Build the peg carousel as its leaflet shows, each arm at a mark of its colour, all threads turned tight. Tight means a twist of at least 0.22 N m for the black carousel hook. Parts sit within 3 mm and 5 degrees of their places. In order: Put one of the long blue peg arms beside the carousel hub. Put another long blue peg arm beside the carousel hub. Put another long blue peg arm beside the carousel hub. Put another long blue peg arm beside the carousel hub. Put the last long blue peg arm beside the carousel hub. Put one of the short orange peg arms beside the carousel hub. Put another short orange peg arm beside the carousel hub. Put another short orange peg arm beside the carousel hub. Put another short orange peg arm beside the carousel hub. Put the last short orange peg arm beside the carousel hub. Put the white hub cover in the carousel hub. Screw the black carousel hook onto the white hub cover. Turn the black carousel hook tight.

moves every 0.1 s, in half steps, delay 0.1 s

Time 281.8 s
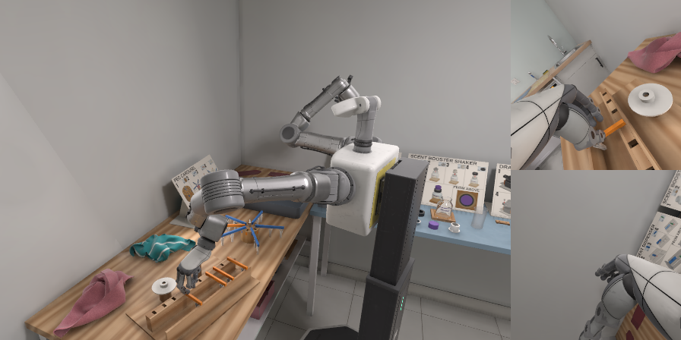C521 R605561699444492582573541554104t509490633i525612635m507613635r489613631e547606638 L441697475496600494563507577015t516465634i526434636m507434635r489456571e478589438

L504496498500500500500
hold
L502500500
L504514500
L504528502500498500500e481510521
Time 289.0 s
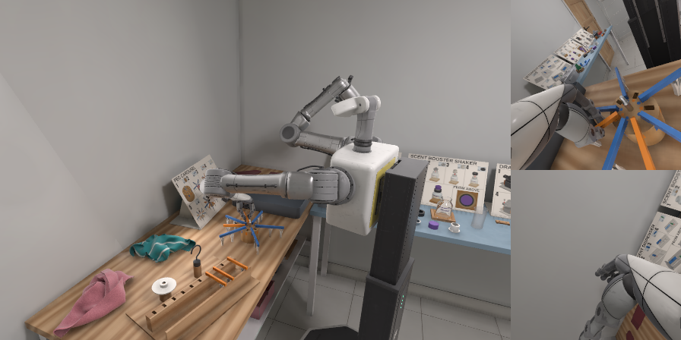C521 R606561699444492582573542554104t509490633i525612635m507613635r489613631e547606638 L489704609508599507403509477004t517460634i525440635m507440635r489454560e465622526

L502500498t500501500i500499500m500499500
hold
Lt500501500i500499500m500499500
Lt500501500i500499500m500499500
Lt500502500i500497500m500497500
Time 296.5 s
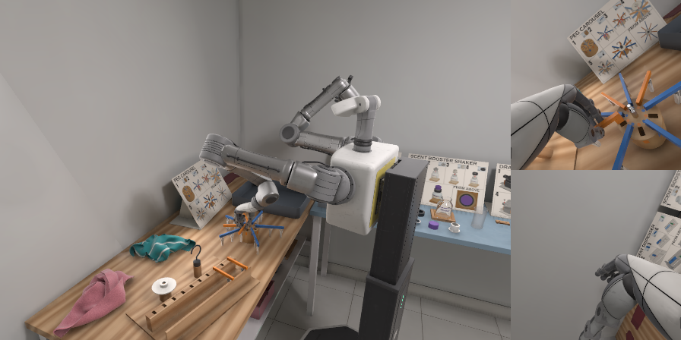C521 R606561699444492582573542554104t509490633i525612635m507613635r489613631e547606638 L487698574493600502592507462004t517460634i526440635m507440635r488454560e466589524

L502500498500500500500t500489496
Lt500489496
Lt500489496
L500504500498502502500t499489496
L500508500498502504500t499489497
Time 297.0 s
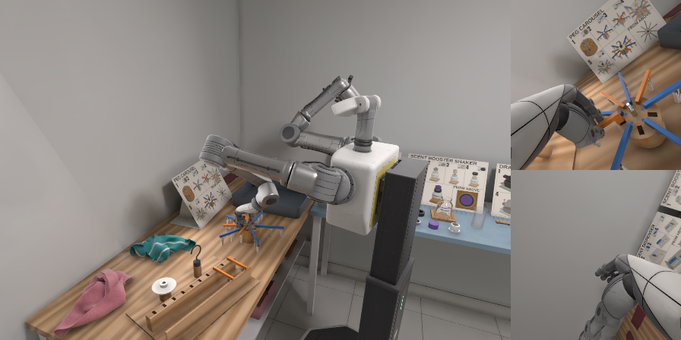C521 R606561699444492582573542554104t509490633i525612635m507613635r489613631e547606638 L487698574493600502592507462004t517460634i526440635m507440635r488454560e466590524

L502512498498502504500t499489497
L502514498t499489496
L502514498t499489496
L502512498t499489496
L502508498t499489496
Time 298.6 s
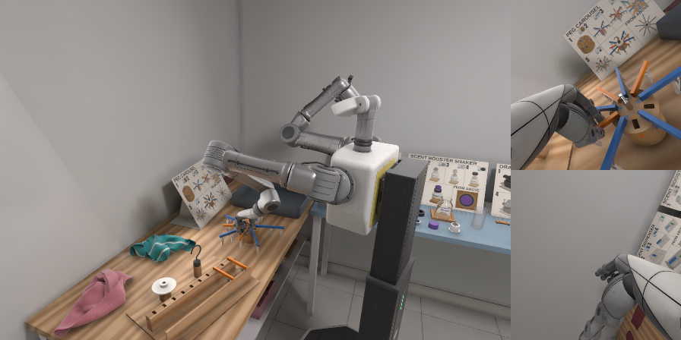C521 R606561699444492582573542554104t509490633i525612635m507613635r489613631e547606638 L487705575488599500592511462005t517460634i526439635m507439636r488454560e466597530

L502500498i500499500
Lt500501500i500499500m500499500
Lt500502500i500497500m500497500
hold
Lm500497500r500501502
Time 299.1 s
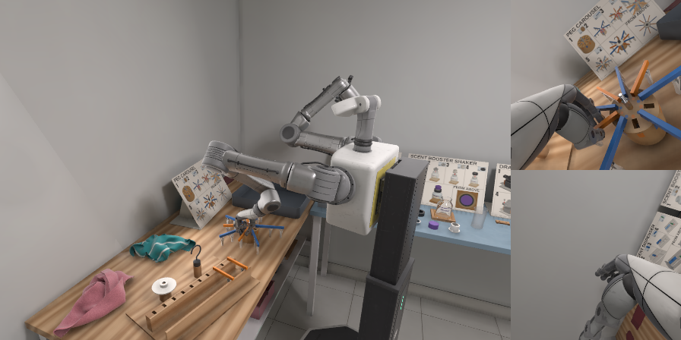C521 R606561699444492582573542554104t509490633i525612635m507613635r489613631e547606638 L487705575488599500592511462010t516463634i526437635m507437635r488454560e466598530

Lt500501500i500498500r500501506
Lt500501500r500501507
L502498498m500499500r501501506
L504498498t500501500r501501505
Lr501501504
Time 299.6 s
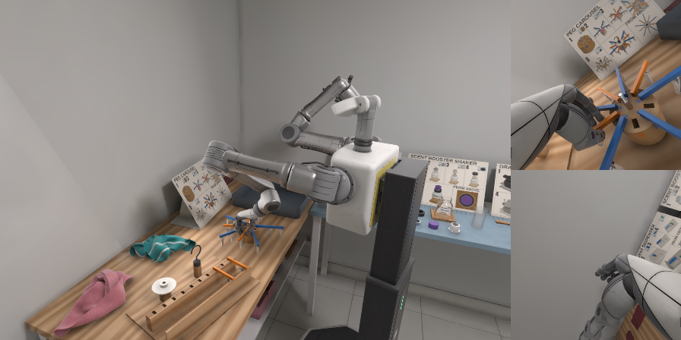C521 R606561699444492582573542554104t509490633i525612635m507613635r489613631e547606638 L487705574488599500592511462014t516464634i526434635m507434635r489455567e466597530

L502496498r500501503
L502482498
L502464496
L497440486500494500500
L492426468500484500500
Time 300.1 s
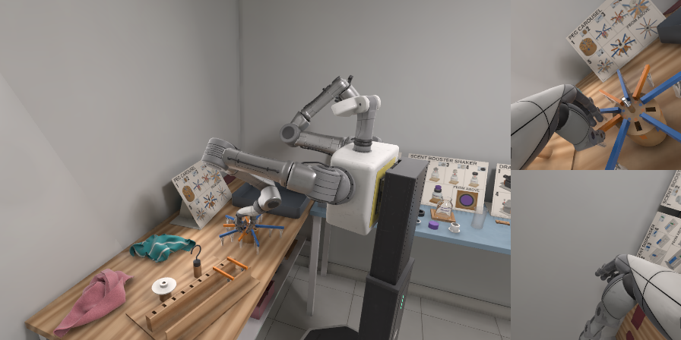C521 R606561699444492582573542554104t509490633i525612635m507613635r489613631e547606638 L487700574488599500592511462014t516465634i526434635m507434635r489457571e466594529

L481442431500464498500
L471470392502444496500
L463490370502432498500e479502417
L461498364502428498500e482506411
L463500364500428498500
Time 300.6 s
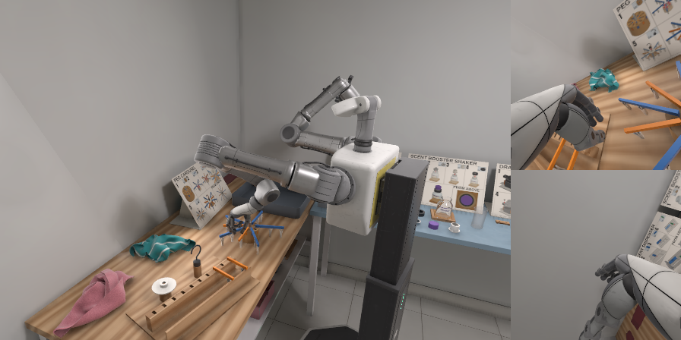C521 R606561699444492582573542554104t509490633i525612635m507613635r489613631e547606638 L480690550491600498599510506014t516465634i526434635m507434635r489457571e463587512

L463500364500428498500
L463500366502428500500
L465502370502430500500
L471514390500442500500
L478528415500454500500e508512437
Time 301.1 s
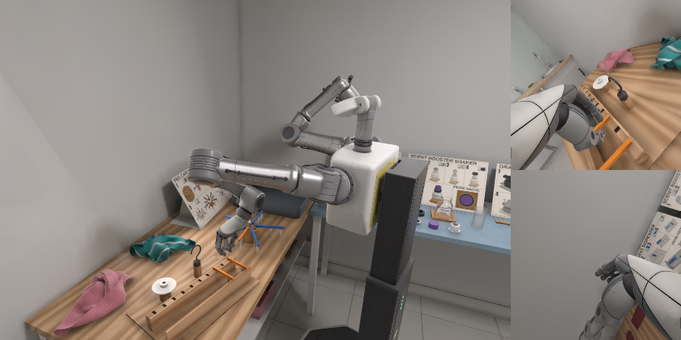C521 R606561698444492582573542554104t509490633i525612635m507613635r489613631e547606638 L470690515495600496576507565014t516465634i526434635m507434635r489457571e462588480

L489534449500472500500
L495532478498488500500
L500520494
hold
L504498500500500502500
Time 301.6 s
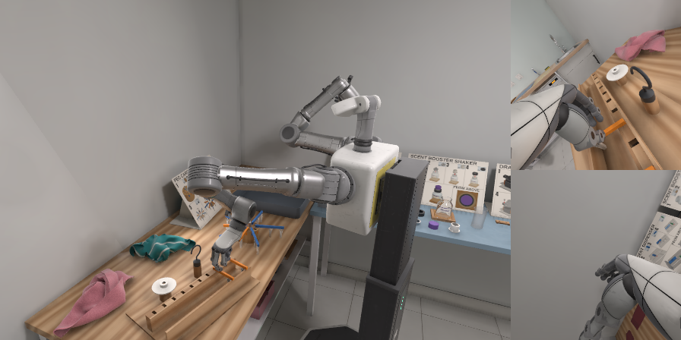C521 R605561699444492582573542554104t509490633i525612635m507613635r489613631e547606637 L467698505496600495563507577014t516465634i526434635m507434635r489457571e462592471

hold
hold
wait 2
L502498502
hold
hold
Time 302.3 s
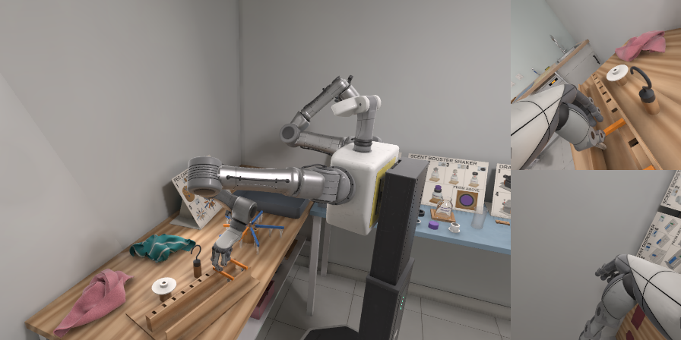C521 R606561699444492582573542554104t509490633i525612635m507613635r489613631e547606637 L467698506495600495563507577014t516465634i526434635m507434635r489457571e462592472

hold
L502512500
L504528500500498500500
L504532500
L502528500i500501500m500502500
L502516500t500498500
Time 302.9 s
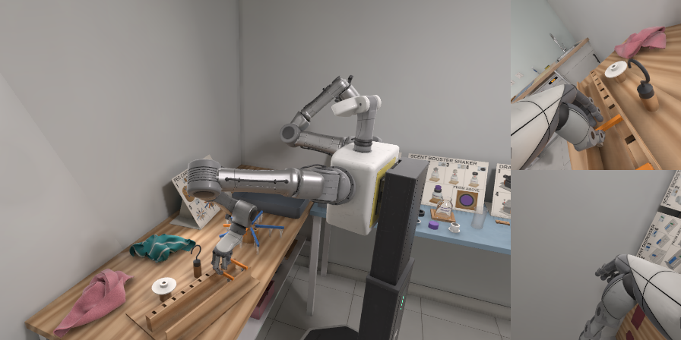C521 R606561699444492582573542554104t509490633i525612635m507613635r489613631e547606637 L467703506496600495562507578014t516465634i526434635m507434635r489457571e461596474

L502504498t500494498i499503499m500503498r500500498
Lt500498500i500502500m500502500r500500501
Lt500498500i500504500m500504500r500500501
Lt500500501m500503501
Lt500498501i500504500m500505500
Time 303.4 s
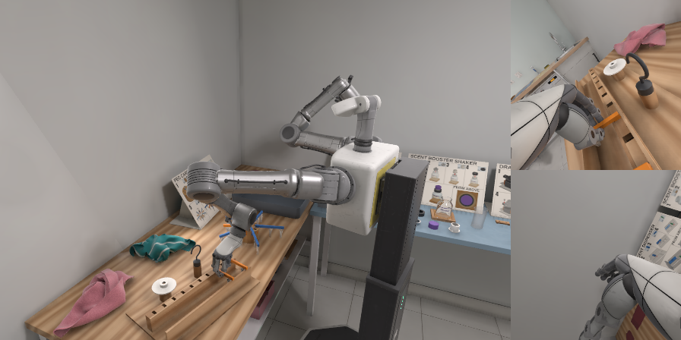C521 R606561698444492582573542554104t509490633i525612635m507613635r489613631e547606638 L467705505496600495562507578008t517461633i525437635m507437635r489457571e461597475

Lt500502500i500504500m500505500
Lt500501500i500501500m500501500
Lt500495498i499501499m500501498r500500499
Lt501488497i499502499m499502498r500500497
Lt502485495i499504498m499504497
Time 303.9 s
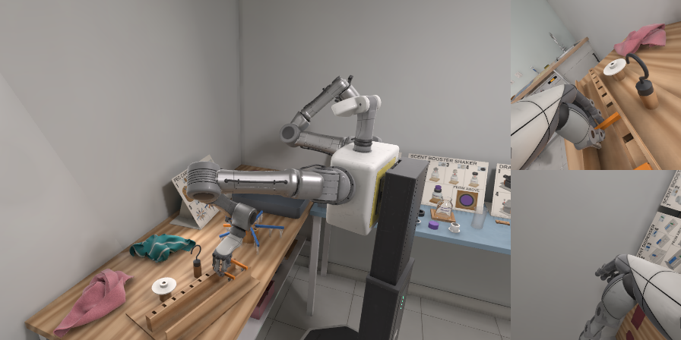C521 R606561699444492582573542554104t509490633i525612635m507613635r489613631e547606637 L467705505496600495562507578006t516463634i526440635m507441635r489457571e461597475

L502496500t501488496i499505498m499505498r500500497
L502484500t501489497i499506498m500506498r500500497
L502470500t500490497r500500497
L502454500t500489497r500500497
L504440502t501489496r500499497
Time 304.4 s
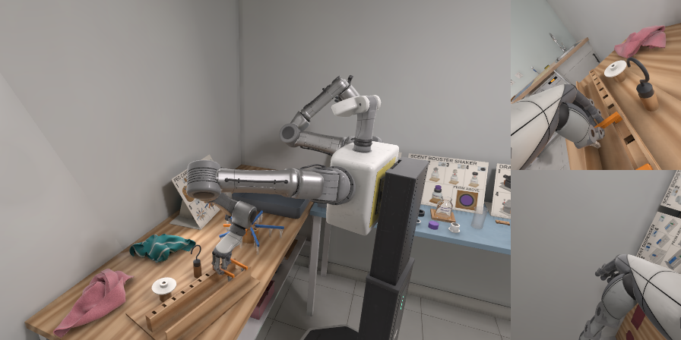C521 R606561699444492582573542554104t509490633i525612635m507613635r489613631e547606637 L467702505496600495562507578004t517460634i526440635m507440635r489457567e461595473

L511420515500494500500t501489496r500499497
L518408535500486500500t500489496r500499497e509450511
L531424570500474500500t500489496r500499497e496468564
L545450601498464500500t500489496e483494611
L552476619498460498500t500489497r500499499e480514630
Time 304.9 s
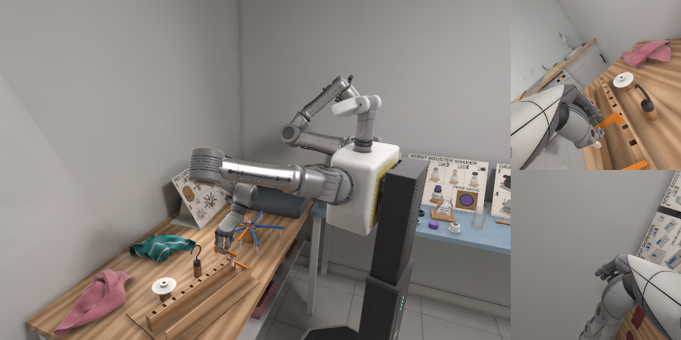C521 R606561698444492582573541554104t509490633i525612635m507613635r489613631e547606637 L471682513496600495554506584004t517460634i526440635m507440635r489455562e463584475

L554492623500456498500t500489497r500498499e489526633
L556500623500454498500t500489497e496534627
L558500620502456500500t500489496e506534620
L558500620502456500500t500489496e513532611
L558500620502456498500t500489496
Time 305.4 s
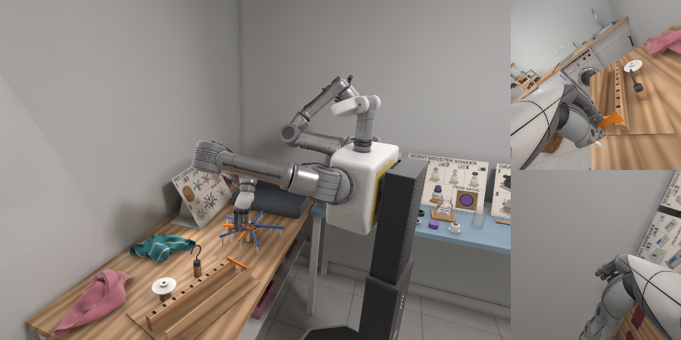C521 R606561699444492582573542554104t509490633i525612635m507613635r489613631e547606638 L485679546498600493516508598004t517460634i526440635m507440635r489453560e462590509

L556500623502456498500t500489496
L554502621502456500500t500489496
L556502621502456500500t500489496
L556504621504454500500t500489497
L554518615504456500500t500489497
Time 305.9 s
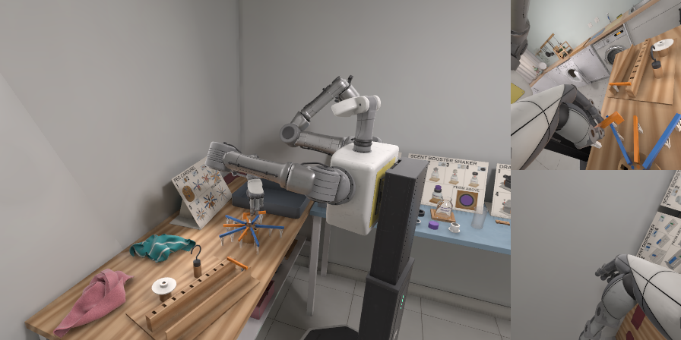C521 R606561699444492582573542554104t509490633i525612635m507613635r489613631e547606638 L499679578502600492476508597004t517460634i526440635m507440635r489453560e469599536

L549538603504462500500t500489497
L535562570504474500500t500489496
L518578535504486500500t500489496
L507568512t500489496
L504544500t500489496
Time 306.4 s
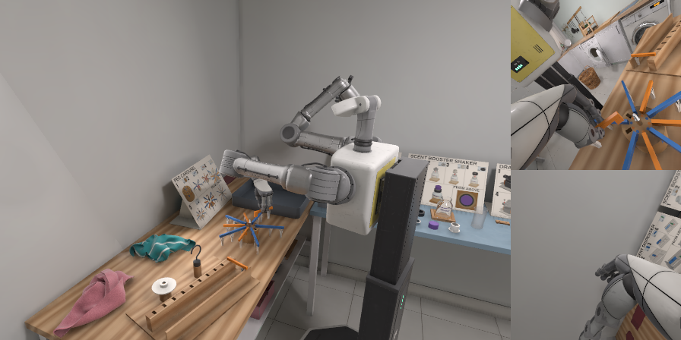C521 R606562699444492582573542554104t509490633i525612635m507613635r489613631e547606638 L509691601504600493449508586004t517460634i526440635m507440635r489453560e479614553

L502522496t500489496
L502508496t500489496
Lt500489497
Lt500489497
L500498498500498500500t499489497
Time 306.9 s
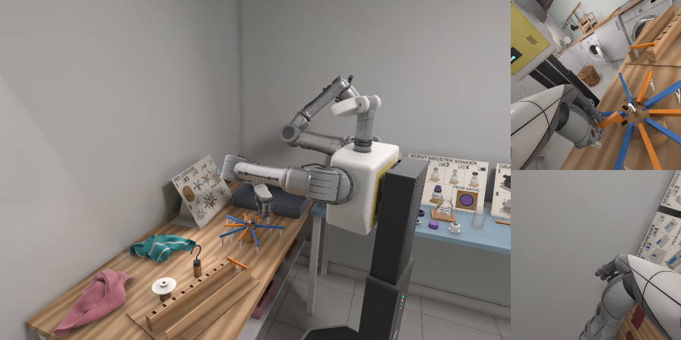C521 R606561699444492582573542554104t509490633i525612635m507613635r489613631e547606638 L510697602504600494449507586004t517460634i526440635m507441635r489453560e480618553

Lt500489496
L500502496500502498500t499489496
L496508494502504496500t499489496
L495512492502504496500t499489496
L498514494t499489496
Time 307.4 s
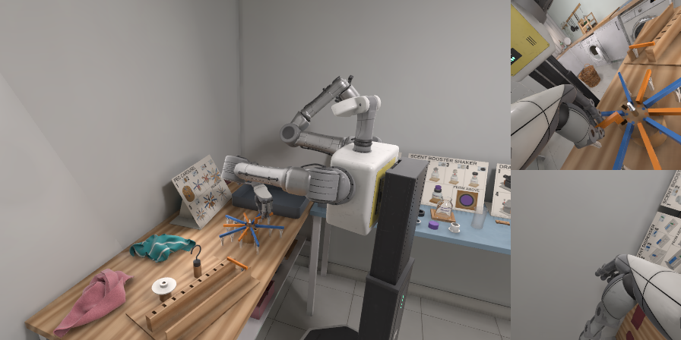C521 R606562699444492582573542554104t509490633i525612635m507613635r489613631e547606638 L509698602505600494449508586004t517460634i526440635m507440635r489453560e480619553

L500516496t499489496
L502516498t499489497
L502512498t499489497
Lt499489497
Lt499489496
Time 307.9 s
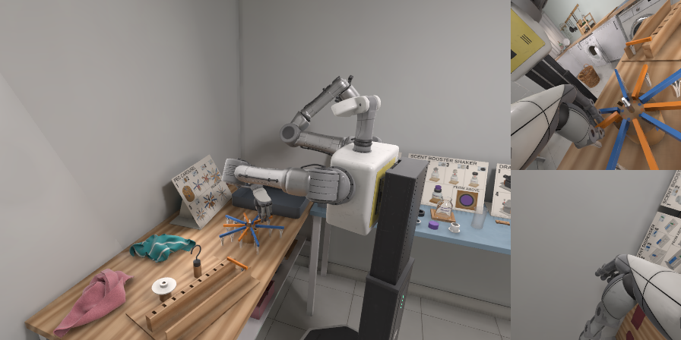C521 R606562699444492582573542554104t509490633i525612635m507613635r489613631e547606638 L509703601506600494450508586004t517460634i526440635m507440635r489453560e481622553

Lt499489496
Lt499489496
Lt499489496
Lt499489496
L500498494t499489496
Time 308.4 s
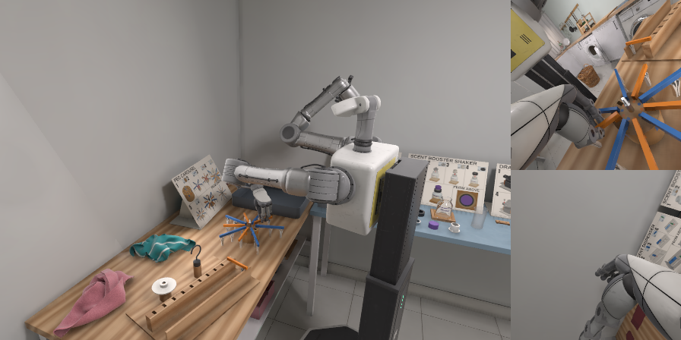C521 R606562699444492582573542554104t509490633i525612635m507613635r489613631e547606638 L509703601506600495450508586004t517460634i526440635m507440635r489453560e481622553

Lt499489497
Lt499489497
Lt499489497
Lt499489496i499505498
Lt499489496
L502504496498500500500t499489496
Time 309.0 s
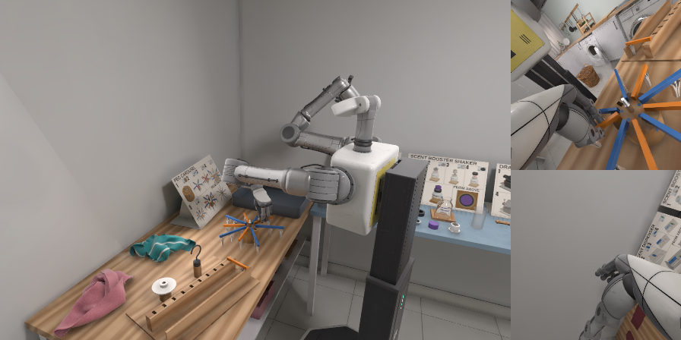C521 R606562699444492582573542554104t509490633i525612635m507613635r489613631e547606638 L509703601506600495450508586004t517460634i526440635m507440635r489453560e480621553

L502508498t499489496
L500510498t499489496
L502510498498498500500t499492498i499503499m500504498
L502506498t500497499i500501499m500501499
L500500498500500500500t500501500i500499500m500499500
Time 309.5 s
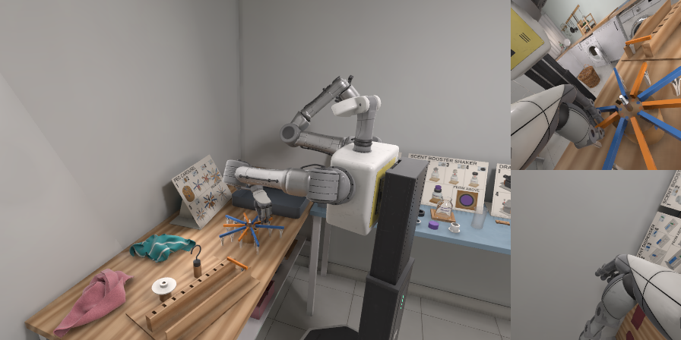C521 R606562699444492582573542554104t509490633i525612635m507613635r489613631e547606638 L509705601506600493450509586004t517460634i525440635m507440635r489453560e482623554

hold
Lt500501500i500499500m500499500
Lt500501500i500499500m500499500
Lt500503500i500497500m500497500
hold
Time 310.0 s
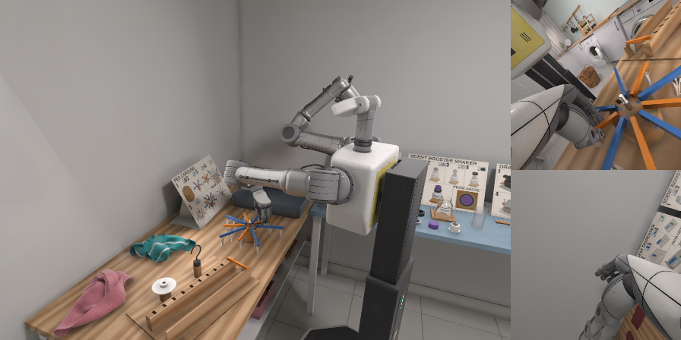C521 R606562699444492582573542554104t509490633i525612635m507613635r489613631e547606638 L509705601506600493450509586008t516462634i526438635m507439636r489453560e482624554

Li500497500m500496500r500502503
Lr500503507
Lr500503507
Lr500502507
Li500499501
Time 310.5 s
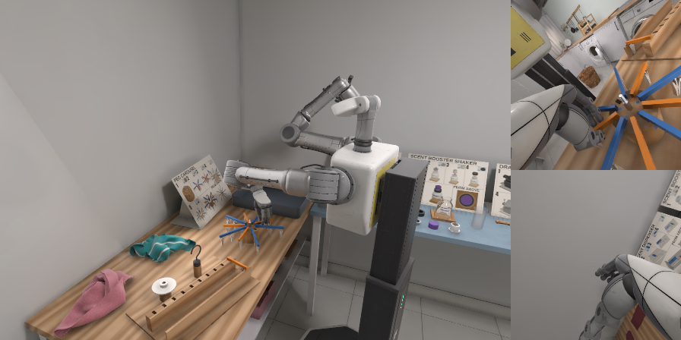C521 R606562699444492582573542554104t509490633i525612635m507613635r489613631e547606638 L509705601506600493450509586014t516465634i526435635m507434635r489456566e482624554

L500498498r500500503
L500496498r500500502
L500482498
L500464496e496474500
L497440486500504500500
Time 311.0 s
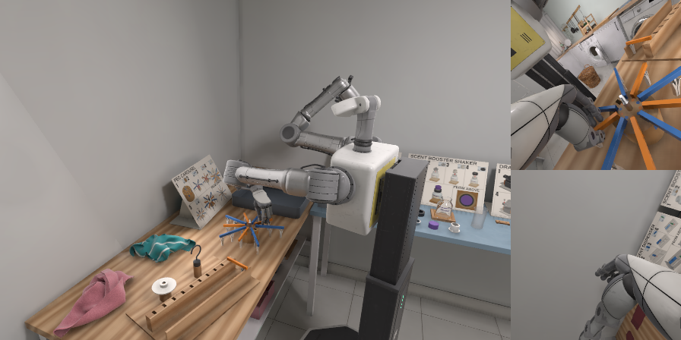C521 R606562699444492582573542554104t509490633i525612635m507613635r489613631e547606638 L509704601506600493450509586015t516465634i526434636m507434636r489457571e481623554

L492426470500512500500
L477442431500528500500
L463468394500544500500
L456486375500554500500
L455494369500556500500
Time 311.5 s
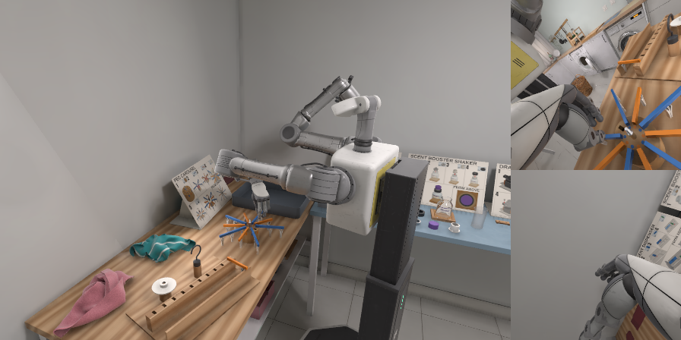C521 R606562699444492582573542554104t509490633i525612635m507613635r489613631e547606638 L504690588504600493468508594015t516465634i526434636m507434636r489457571e473609544

L455498369498556502500
L455500369498556502500e471460424
L455498369498556500500
L455498369498556500500
L456500371498556502500
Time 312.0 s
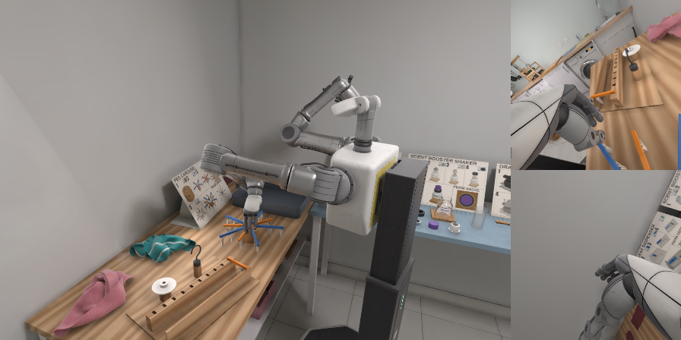C521 R606561699444492582573542554104t509490633i525612635m507613635r489613631e547606638 L491690553500600494520506598015t516465634i526434636m507434636r489457571e463597521

L458502372498554502500
L465512392498546502500e492476414
L472526416498536502500
L485534451496520502500
L495534480498508502500
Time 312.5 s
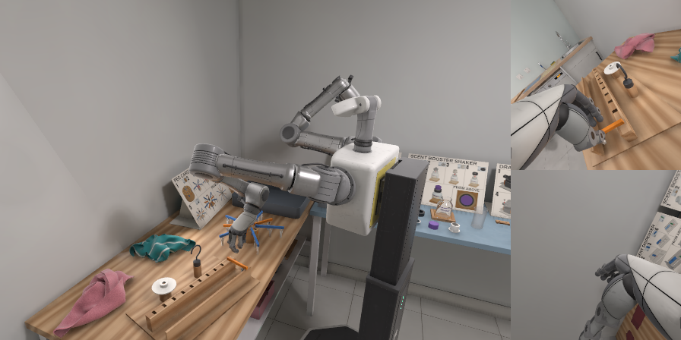C521 R606561698444492582573541554104t509490633i525612635m507613635r489613631e547606638 L481693523496600495561506579015t516465634i526434636m507434636r489457571e460590496

L500520494
L502506498
L502498498498500500500
L502498498
hold
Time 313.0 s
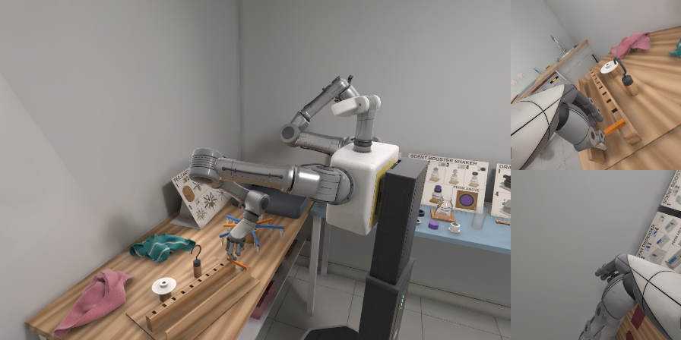C521 R606561699444492582573542554104t509490633i525612635m507613635r489613631e547606638 L480698521496600495563507577015t516465634i526434636m507434636r489457571e460593496

hold
hold
L502498502
hold
hold
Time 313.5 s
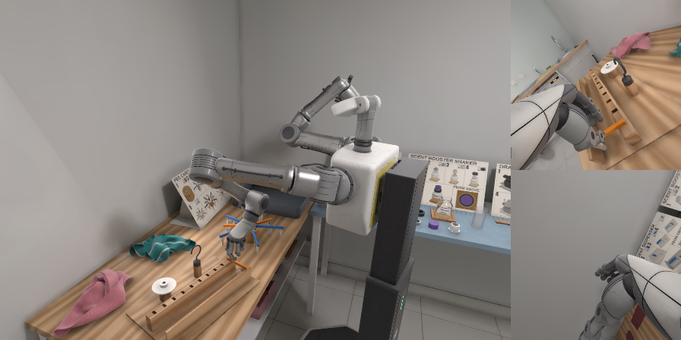C521 R606561699444492582573542554104t509490633i525612635m507613635r489613631e547606638 L480697521496600494563507577015t516465634i526434636m507434636r489457571e460594496

L502500500
hold
hold
L504514500502498500500
L506528500
L504534500
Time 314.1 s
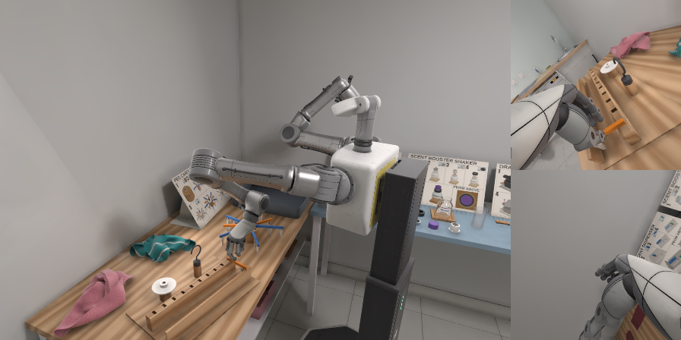C521 R606561699444492582573542554104t509490633i525612635m507613635r489613631e547606638 L480699521496600495563507577015t516465634i526434636m507434636r489457571e459595497

L502530500i500502500m500501500
L502516498t500498500i500503499m500502499
L502504496t500494498i499505498m499504498r500499498
Lt500498501i500504500m500503500r500499500
Lt500498501i500504501m500504501
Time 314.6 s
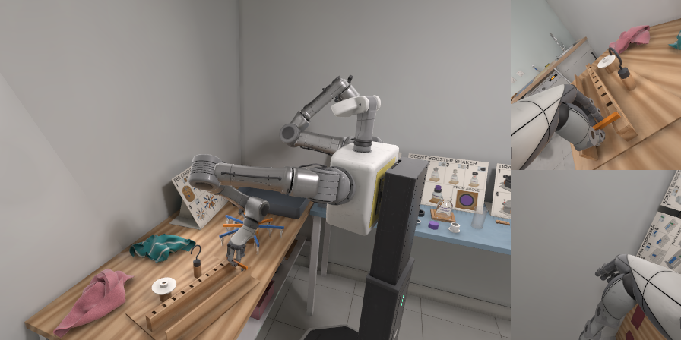C521 R606561699444492582573542554104t509490633i525612635m507613635r489613631e547606638 L480705521496600495563507578010t516463634i525437635m507436635r489457571e459600498

L500498500t500499501r500501501
Lt501495500i500506500m500505500
Lt500499500i500501499m500506500
Lt500497499i500504498m500502499
Lt501492497i499505498m499503498r500499499
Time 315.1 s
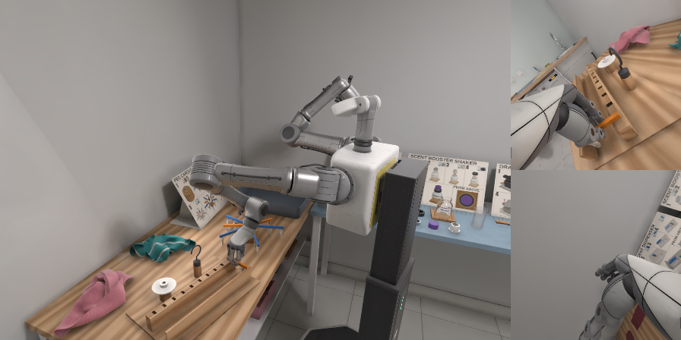C521 R606561699444492582573542554104t509490633i525612635m507613635r489613631e547606638 L480705521496600495563507578005t516462635i526440637m507441636r489457571e459600498

Lt502486495i498507498m499503497r500500497
Lt502485495i498508497m499505497
L502496500t501486495r500500497
L502484500t501486496r500500497
L504468500t501486496r500500497
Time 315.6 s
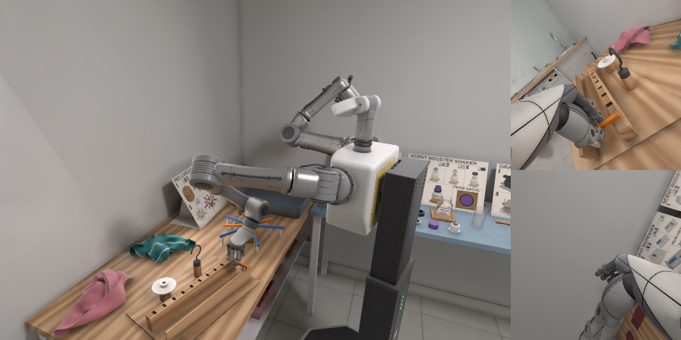C521 R606561699444492582573542554104t509490633i525612635m507613635r489613631e547606638 L480705521496600495563507578004t517461634i526441636m506441635r489457568e459600498

L504452500t501487496r500500497
L504438502t501486495r500499497
L511418517t501486495r500499497e512440497
L521408539t501486495r500499497
L537426574t501486496
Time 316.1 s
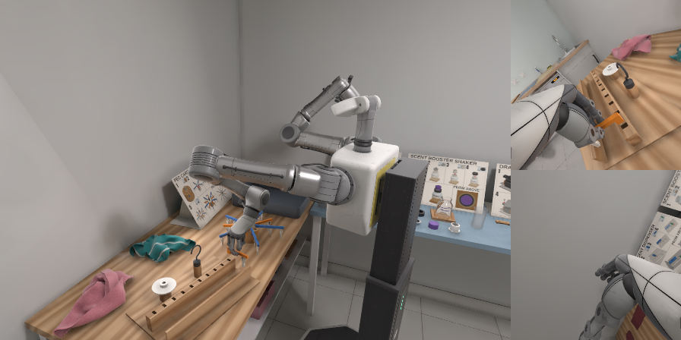C521 R606561698444492582573541554104t509490633i525612635m507613635r489613631e547606638 L481691522496600495563506578004t517461634i526441636m506441635r489456563e461589495

L551454603t501486496r500499498
L558478618500502500500t501486496
L560494624500502500500t501486495r500498499e529512634
L560500624500502500500t501486495e539516632
L560502622t501486495e544518619
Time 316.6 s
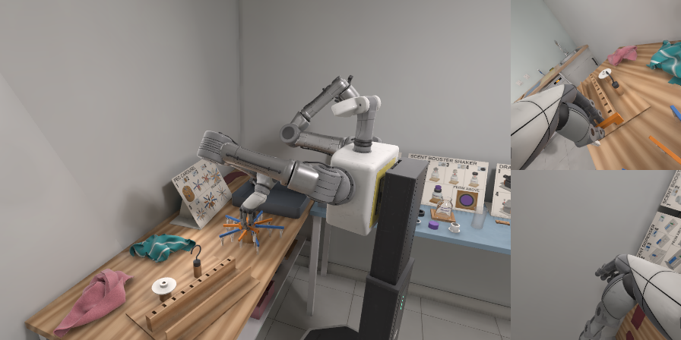C521 R606562699444492582573542554104t509490633i525612635m507613635r489613631e547606638 L493679549495600495563507577004t517461635i526441636m506441635r489454560e466585521

L560514616502502500500t501486495
L555534607t501486495
L539562576502502498500t501486495
L521580541t501486496
L509570513t501486496
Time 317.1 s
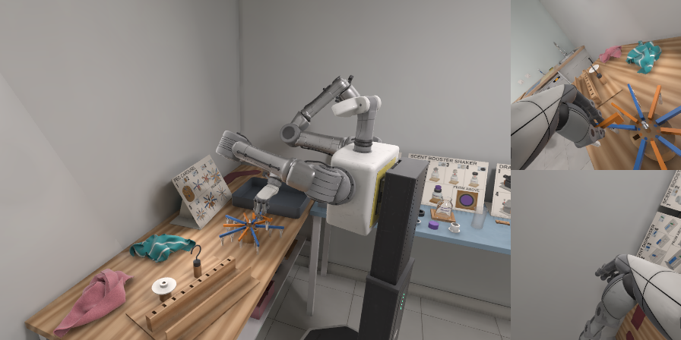C521 R606562699444492582573542554104t509490633i525612635m507613635r489613631e547606638 L507686578495600493564508576003t517461634i526441636m506441635r489453560e478594550

L502546500t501486496
L502522496t501486495
Lt501486495
Lt501486495
Lt500486495
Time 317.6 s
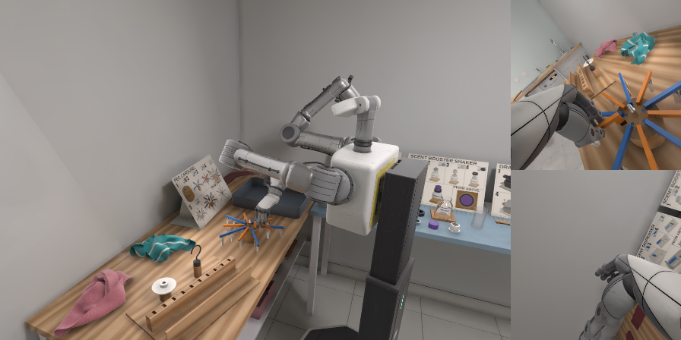C521 R606561699444492582573542554104t509490633i525612635m507613635r489613631e547606638 L508697580496600494564507576003t517461634i526441636m506441635r489453560e480603553

Lt500486495i498508497
Lt500486495
L500500496t500486496m500505498
L500500494t500486496
Lt500486496
Lt500486495
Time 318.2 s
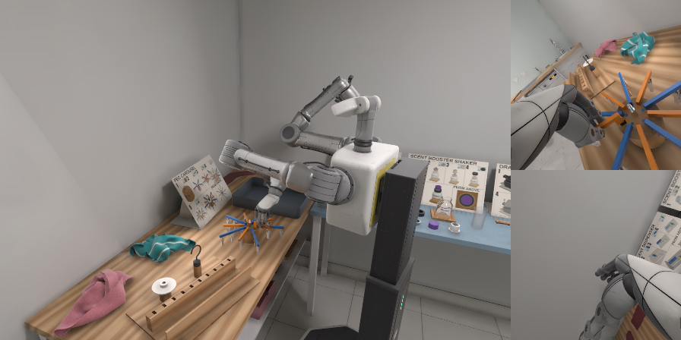C521 R606562699444492582573542554104t509490633i525612635m507613635r489613631e547606638 L508698580496600495564507576004t517461634i526441636m506441635r489453560e480603553

L500498498t500486495
Lt500486495
L500500498502500498500t500486495
L498506498502500494500t500486495
L496512496502500494500t500486495
